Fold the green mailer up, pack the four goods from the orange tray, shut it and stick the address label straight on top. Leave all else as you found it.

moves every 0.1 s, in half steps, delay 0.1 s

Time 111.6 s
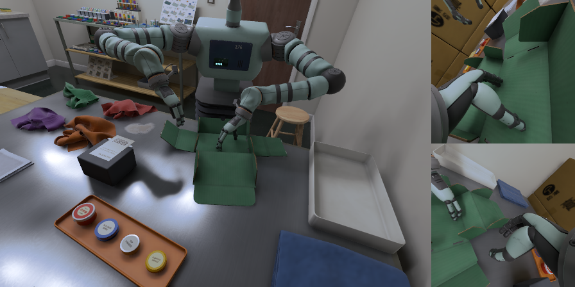C537 R471596404517598506559495419039t513514604i517565606m503566605e398554471 L517629420497600497572504569081t513512603i518411604m505413605e607566442

R487502458499472493500 L497512464505506496500t499496501m498494501e482486487
R489502462499472493500 L497512469504504497500m497494500e486492492
R495500476498482495500 L499512477504502497500t499496500m497494500
L502512485505502496500
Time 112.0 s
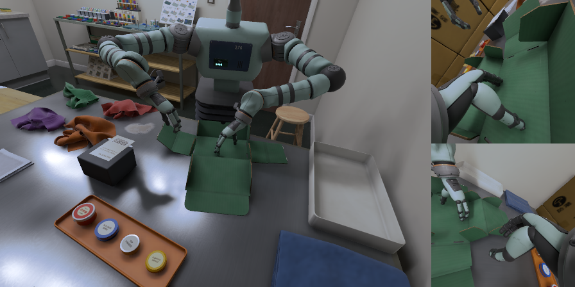C537 R469597396521597509572491431039t513514604i517565606m503566605e401560467 L516629414498600498575503566081t514511603i518411604m504408605e605564440

R499498502
Lt498494501m498501501
Lt498495501m499503501
Lt498495501m499505501
Lm499506501
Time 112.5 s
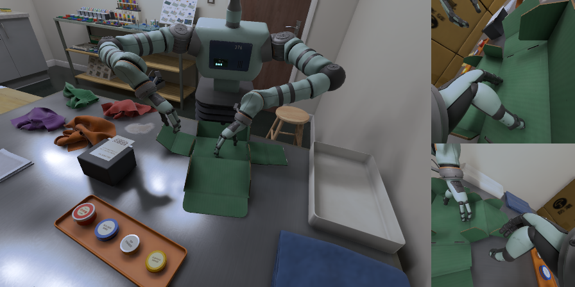C537 R468597396521597509572491431039t513514604i517565606m503566605e401560467 L516629413499600499575502566081t514510602i518411604m503405604e604563440

Lm500507502
R501498498 L503510499t497495501m500508502
Lm500509502
Lm500510502
Lt497494501m500511502
hold
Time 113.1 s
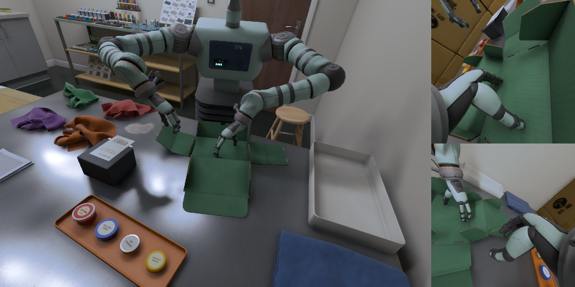C537 R468597396521597509572491431039t513514604i517565606m503566605e401560467 L516629413498600498575502566081t513510602i518411604m503406604e604563440

Lm500512503
Lt497494501m500513503
hold
Lm501514502
Lm501515502
Lm501516502
hold
Lm500514503
Lt497495501m500514503
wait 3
Lm501512502
hold
Lt498496501
Lt499496501
hold
Lt499496500
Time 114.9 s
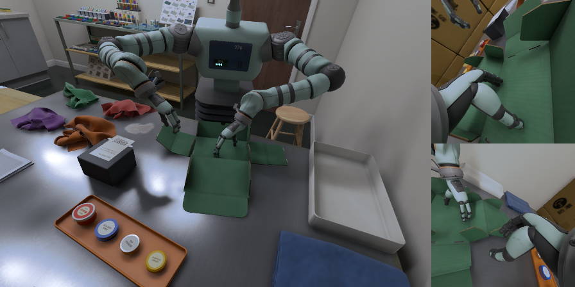C537 R468597396521597509572491431039t513514604i517565606m503566605e401560467 L516629412498600498575503566081t512508603i518411604m504411605e604563440

hold
hold
Lt499496501m500511502
hold
hold
Lm500511501
Lt500497501
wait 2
R502498501
Lm500510502
Lt501497500
hold
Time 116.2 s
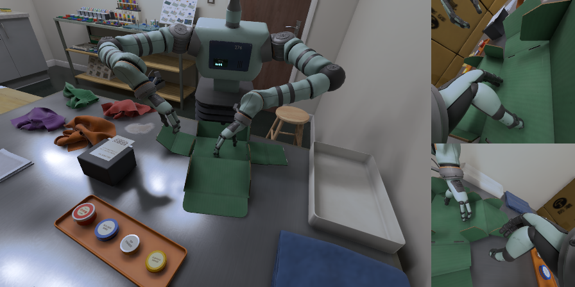C537 R468597396521597509572491431039t513514604i517565606m503566605e401560467 L516629412498600498575503566081t512508603i518411604m503411605e604563440

Lm500510502
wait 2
R512500507492488507500
R521504512482478511500
R526504510480474512500 Lt502498501
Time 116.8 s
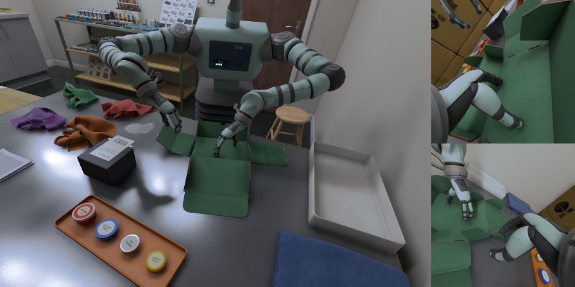C537 R470597397516599504578490438039t513514604i517565606m503566605e401560467 L516629413498600498575503566081t512508603i518411604m503410605e604563440

R527504509480474512500 Lm500510502
R527504509480472512500
R527504509481472513500 Lt502498500
R527504509481474513500
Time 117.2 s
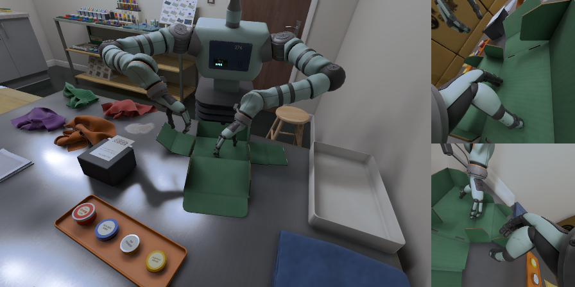C537 R475599398508599491590489458039t513514604i517565606m503566605e403562465 L516629412498600498575503566081t513508603i518411604m504411605e604563440

R527506509480472512500
R526506508480472512500
R526506508480474512500
R525510509480474512500
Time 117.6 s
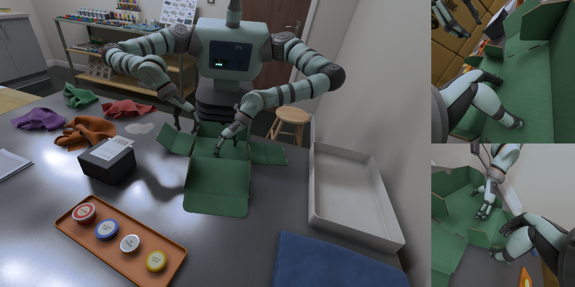C537 R480600400503598478597492477039t513514604i517565606m503566605e405564464 L516629412498600498575503566081t513508602i518411604m504410605e604563440

R525516509481474513500
R523528508482476511500
R518540505486482508500
R510548503493490505500
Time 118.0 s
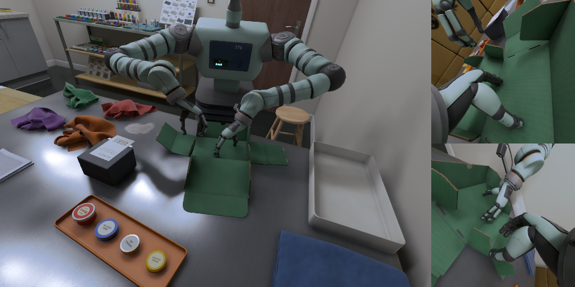C537 R485606401500594465600499496039t513514604i517565606m503566605e407568462 L516629412498600498575503566081t513508602i518411604m504410605e604563440

R502548501 Lt502498501
R502528501
hold
R500498500
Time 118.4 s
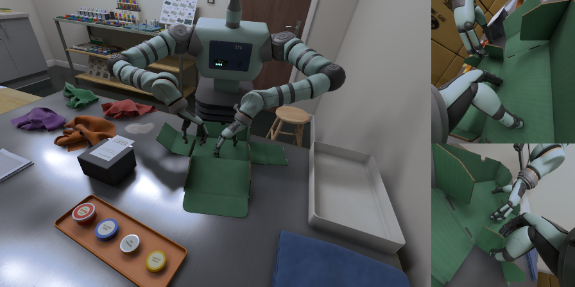C537 R486614401500593463600500499039t513514604i517565606m503566605e408573463 L516629412498600498575503566081t513508603i518411604m504411605e604563440

R500498500
Lm499509501
Rt500503500i500495499m500497500 Lt503498500
Rt500504500i500493499m500495500
hold
Rt500504500i501496500m500495500
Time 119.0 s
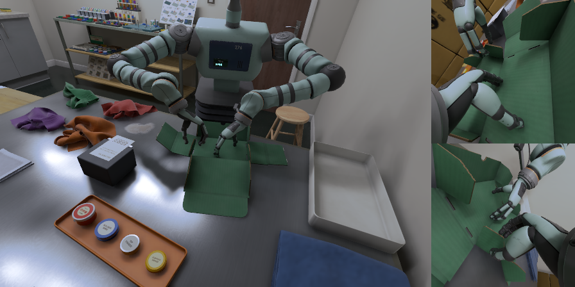C537 R486614401500593463600500499031t513517604i517559605m503562605e408573463 L516629412498600498576502565081t513508603i518411604m503410605e604563440

Ri501496500m500495500
Rt500503500 Lm499509502
Rt500503500i500496500m500495500
Rt500503500i500496500m500495500
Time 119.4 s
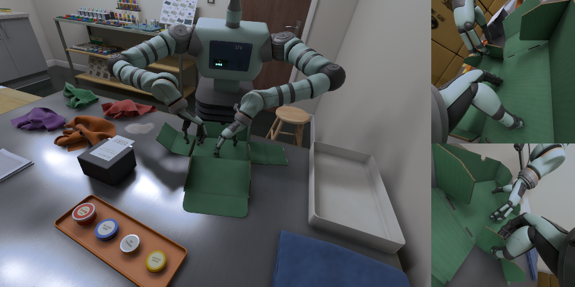C537 R486614401500593463600500499023t513520604i518555605m503557605e408573463 L516629413498600498576502565081t513508603i518411604m503410605e604563440

Rt500504500
Ri500496500m500495500
Rt499504500i500496500m500495500
Rt499504500i500496500m500495500
